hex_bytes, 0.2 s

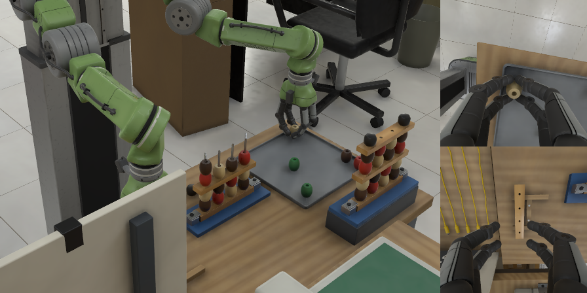R -113 888 990, 0 100 0, 74 0 68, 45, tips 18 -30 147, 18 31 146, -18 31 146, -18 -31 146. L 224 994 1536, 0 100 0, 78 0 -63, 1, tips 18 9 146, 18 -8 146, -18 -8 146, -18 10 146. Base. Camera 1019, 1 57 82, 100 -3 0

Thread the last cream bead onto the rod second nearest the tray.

800800800800800800A388008008008008008008008008008008008007FF8047F7800800800FFF8017EE7FC8008008008008008008007FE7F4800800800
